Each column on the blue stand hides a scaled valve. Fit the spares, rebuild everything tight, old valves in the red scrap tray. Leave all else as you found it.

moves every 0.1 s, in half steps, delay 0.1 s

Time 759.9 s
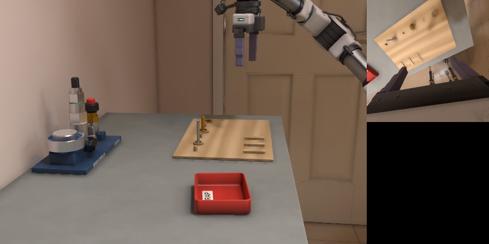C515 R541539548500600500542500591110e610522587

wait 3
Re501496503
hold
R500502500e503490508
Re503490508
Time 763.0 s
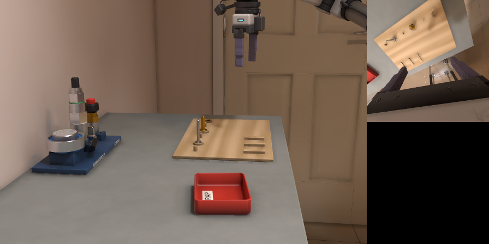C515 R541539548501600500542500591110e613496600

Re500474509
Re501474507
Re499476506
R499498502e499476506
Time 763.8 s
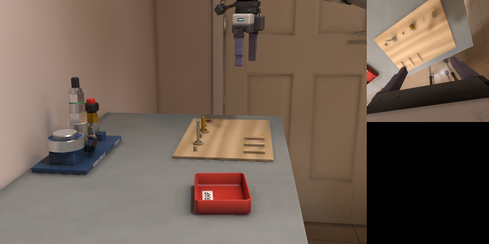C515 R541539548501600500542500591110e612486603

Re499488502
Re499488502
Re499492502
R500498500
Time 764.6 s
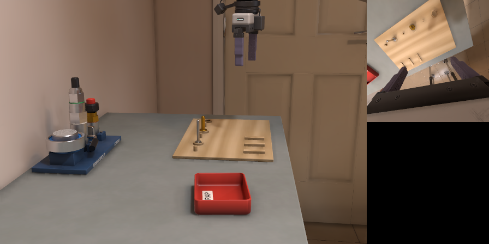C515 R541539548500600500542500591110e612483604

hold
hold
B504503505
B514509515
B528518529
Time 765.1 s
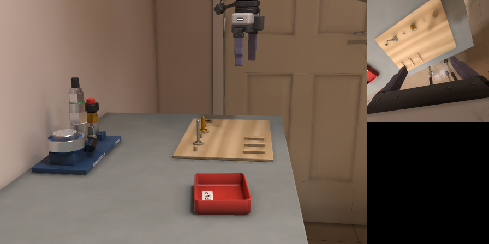C515 R541539547500600500542500591110e611483603

B540527541
B548533550
B552536554
B551536553
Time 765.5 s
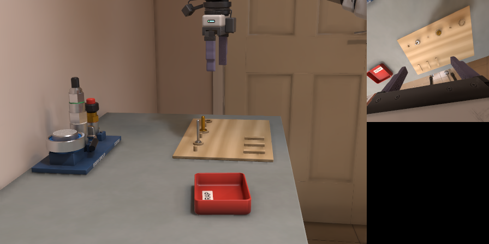C515 R516539524500600500530500595110e585483591

B546533549
B538526540
B527518529
B513509514
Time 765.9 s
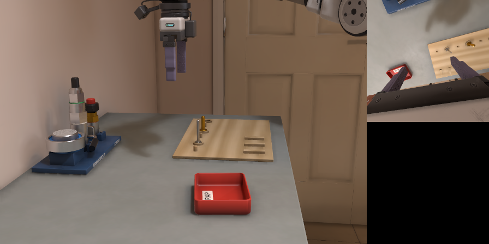C515 R493539495501600500518500598110e551483569

hold
hold
hold
hold
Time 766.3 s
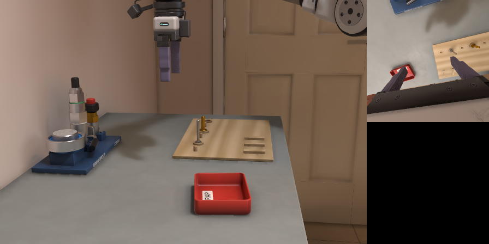C515 R491539492500600500517500599110e545483565

hold
hold
hold
hold
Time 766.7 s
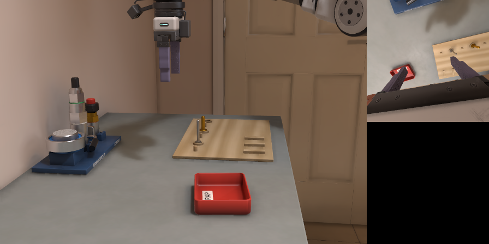C515 R491539493500600500517500599110e545483565

R485490504500516500460
R469480509500534500460
R438478517500552500460
R415484523500560500500
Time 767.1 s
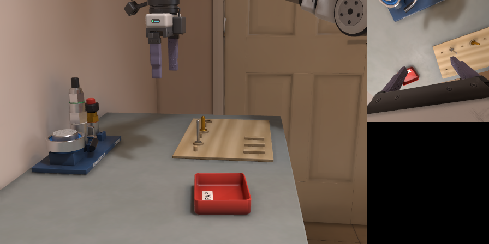C515 R488537493500600500527500596110e544482564

R400488527500566500460
R397490530499568502470
R395490529501570503500
R394490531501568503500
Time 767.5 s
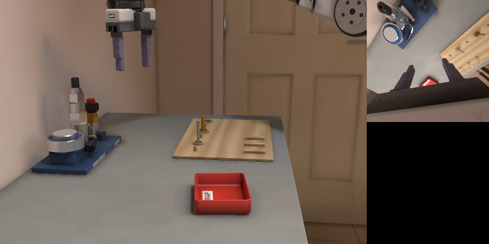C515 R468534499501600500570500572070e538480558

R395492529500568500500
R394494531500568500500
R397496528499570502500
R406498525501568503500
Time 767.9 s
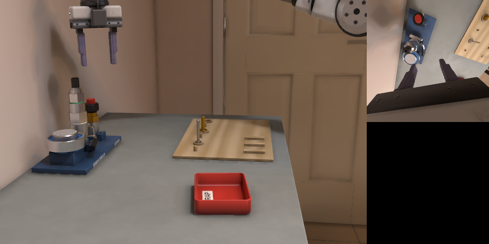C515 R447533505501600500595499532058e529480547

R430506520501556503500
R454510513502542501500
R476510508502524501500
hold
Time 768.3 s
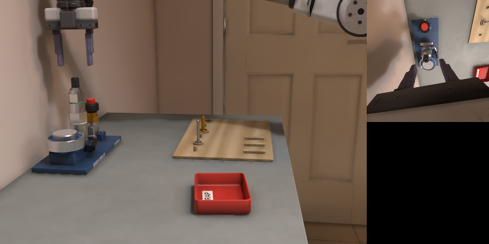C515 R434534508501600500600499497058e521482536

R500502500499502502500
hold
hold
hold
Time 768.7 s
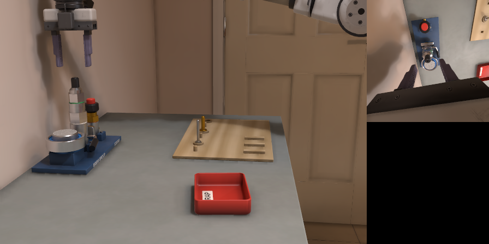C515 R434534508500600500600500495058e520483535

hold
R500506500500488500500
R499514502500476500500
R499520502500468500500
R500520500500468500500
R500518500500468500500
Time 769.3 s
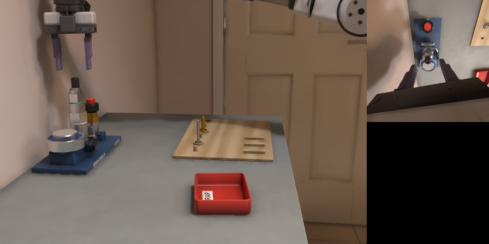C515 R434537508500600500600500508058e520484535

R500520500502468501500
R498532499502468501500
R498548499500472500500
R500566500500482500500
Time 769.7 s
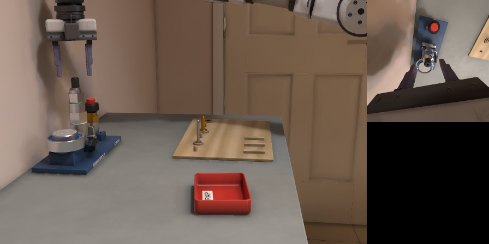C515 R434541508500600500595500530058e520486536

R500576500
R500572500
R500558500
R499536502
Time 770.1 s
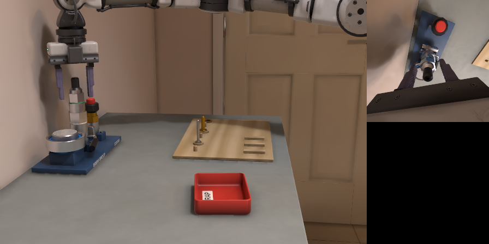C515 R434555508500600500593500537058e520493538

R500520500
R500506500
hold
hold
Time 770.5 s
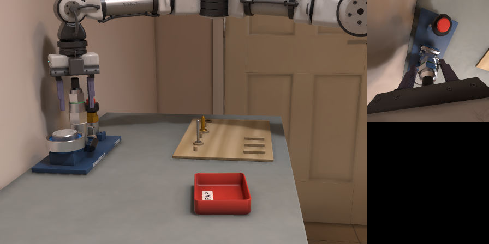C515 R434560508500600500593500537058e519496538

R500498500500500500460
R500500500500500500460
R500500500500500500460
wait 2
R500500500500500500460
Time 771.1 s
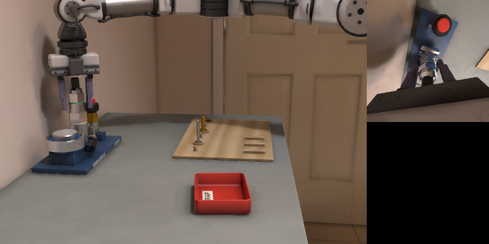C515 R434560508500600500593500537049e519496538

R500500500500500500490
R500500500500500500490
R500500500500492500490
R500500500500476500500
R500498500500452500500
